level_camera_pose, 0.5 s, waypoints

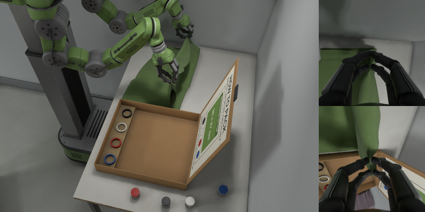R 54 996 894, 36 90 -25, 91 -40 -11, 1, tips 18 -12 146, 18 5 147, -18 8 148, -18 -8 148. L 155 1082 1292, 42 89 15, 90 -39 -21, 0, tips 18 3 148, 18 -7 149, -18 -14 145, -18 4 146. Base. Camera 1220, 0 80 60, 100 0 0
R513749473536590475591460489001t500500500i500500500m500500500r500500500 L539771573542589515590461479000t500500500i500500500m500500500r500500500 B500500500

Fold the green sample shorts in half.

R498764477537590476591459488000t500512495i500480489m500477488r500523488 L531778575544589514589460479000t500483492i500524487m500518493r500481489
